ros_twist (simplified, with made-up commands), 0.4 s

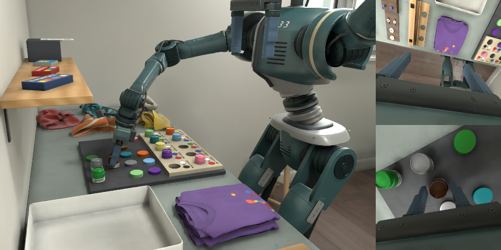R 580 -156 769, 30 -7 -95, -21 -98 0, 47. L 367 303 1161, 0 0 -100, 0 -100 0, 110. Base. Camera 739 903 1213, -35 -89 -30, -93 36 2

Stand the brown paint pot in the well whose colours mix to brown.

right_twist: {linear: {x: -0.003, y: 0.000, z: -0.002}, angular: {x: 0.00, y: 0.00, z: 0.00}}
right_gripper: {position: 0.031}
left_twist: {linear: {x: 0.000, y: 0.000, z: 0.000}, angular: {x: 0.00, y: 0.00, z: 0.00}}
left_gripper: {position: 0.110}
cmd_vel: {linear: {x: 0.000, y: 0.000}, angular: {z: 0.000}}
